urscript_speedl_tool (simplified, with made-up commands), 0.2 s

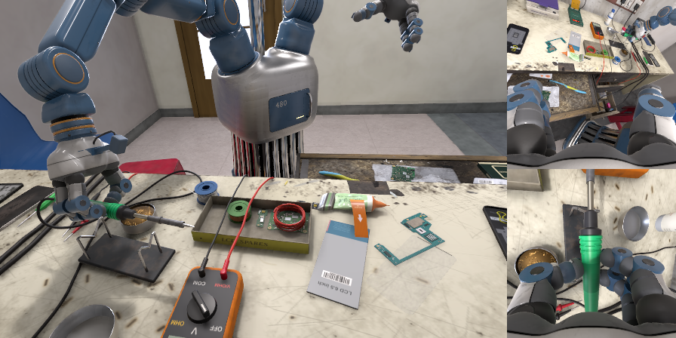R -278 275 352, 18 90 -39, -33 -32 -89, 15, tips 0 -19 107, 16 19 110, -15 19 109. L 317 89 747, -53 52 -67, -84 -43 34, 115, tips 0 72 116, 15 -71 117, -15 -71 117. Camera 449, -4 53 84, 100 8 0

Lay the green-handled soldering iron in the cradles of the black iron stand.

right: speedl(in_tool([-0.014, 0.018, 0.009, 0.00, 0.00, 0.00]), a=5)
right: rq_move(254)
right: set_thumb([0.000, 0.000, 0.000])
right: set_index([0.000, 0.000, 0.000])
right: set_middle([0.000, 0.000, 0.000])
left: speedl(in_tool([0.000, 0.000, 0.000, 0.00, 0.00, 0.00]), a=5)
left: rq_move(0)
left: set_thumb([0.000, 0.000, 0.000])
left: set_index([0.000, 0.000, 0.000])
left: set_middle([0.000, 0.000, 0.000])
